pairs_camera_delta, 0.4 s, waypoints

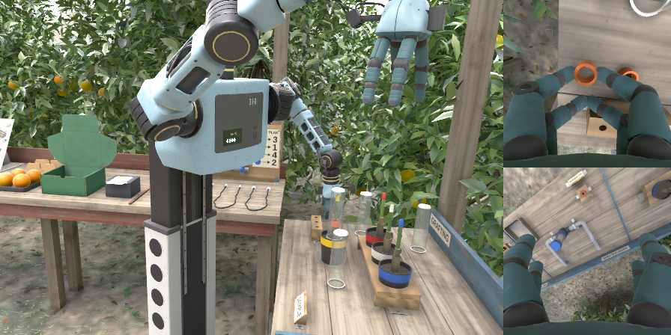R 221 -112 597, -3 97 25, 60 -18 78, 112, tips 19 -66 131, 19 66 131, -19 66 131, -19 -66 131. L 303 185 1486, 6 97 25, 0 25 -97, 18, tips 18 15 130, 19 -19 131, -19 -5 126, -19 5 126. Base. Camera 592, 3 -97 -25

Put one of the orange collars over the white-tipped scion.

R: position x=-1 y=+0 z=+0 | L: position x=+25 y=-104 z=-127 rotation rx=+0.0 ry=+0.2 rz=+0.0 grip=-15 thumb thumb_x=+0 thumb_y=-17 thumb_z=-7 index index_x=+0 index_y=+28 index_z=-13 middle middle_x=+0 middle_y=+12 middle_z=-7 ring ring_x=+0 ring_y=-13 ring_z=-7 | base forward=+0 left=+0 turn_left=+0.0
